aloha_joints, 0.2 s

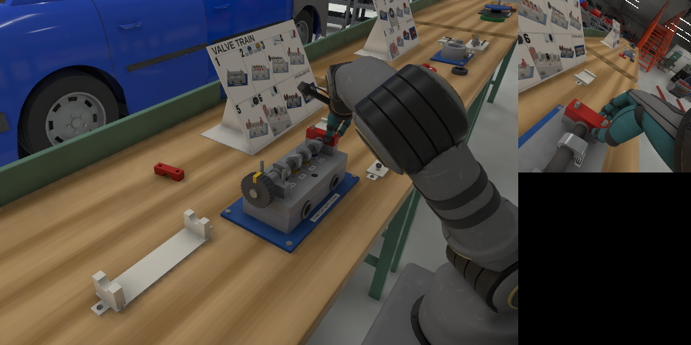R joints -50 41 -92 116 29 33 46, 431 -251 976, 27 -2 -96, -2 -100 1, 17, tips 12 25 104, 18 53 105, 3 54 105. Torso joints 505. Base. Camera 114 477 1388, 48 -68 -56, -80 -59 3
[-0.865, 0.718, -1.608, 2.021, 0.510, 0.582, 0.809, 0.21, 0.012, 0.025, 0.104, 0.018, 0.053, 0.105, 0.003, 0.054, 0.105, 0.505, 0.000, 0.000, 0.000]

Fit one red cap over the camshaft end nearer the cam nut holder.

[-0.860, 0.718, -1.603, 2.020, 0.512, 0.579, 0.809, 0.02, 0.015, 0.045, 0.097, 0.017, 0.042, 0.101, 0.003, 0.048, 0.102, 0.504, 0.000, 0.000, 0.000]
